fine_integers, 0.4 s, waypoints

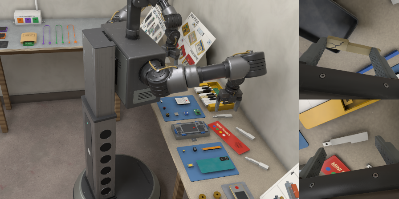R 516 -230 53, 0 0 -100, 95 -30 0, 98. L 406 222 91, 0 -1 -100, 42 -91 1, 85. Base. Camera -508 -1200 1071, 40 70 -60, 90 -44 8
51562,-22953,5323,25319,18509,-1,9760,40559,22193,9065,30607,6739,-20,8536,0,0,0

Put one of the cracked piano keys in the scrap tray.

51563,-22971,5344,25316,18507,4,9760,37100,29414,7338,31314,2059,-102,8253,-3,0,-2
